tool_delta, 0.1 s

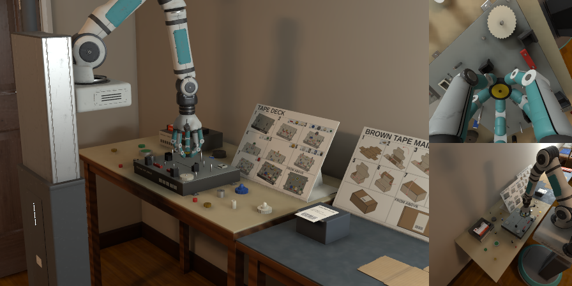R -100 565 1939, 0 100 0, -62 0 79, 32, tips 0 -24 147, 23 -7 147, 14 19 146, -14 19 147, -23 -8 147. Base. Camera 1484, 0 26 96, 100 0 0

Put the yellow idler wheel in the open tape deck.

R514532504500500498485t500509496i487504494m493490494r507488494l513505494
